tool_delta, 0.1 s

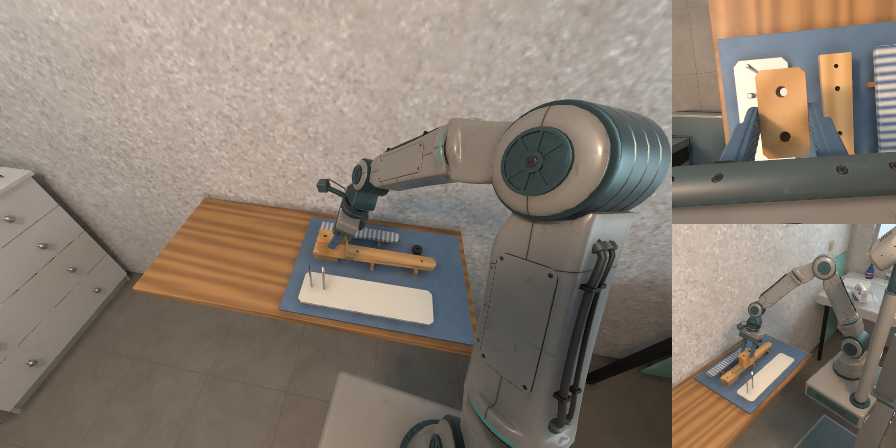R -4 550 477, -36 93 7, 19 0 98, 43. Base. Camera 772, 0 72 69, 100 0 0

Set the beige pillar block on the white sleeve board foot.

R503496501500500500490 B500500500
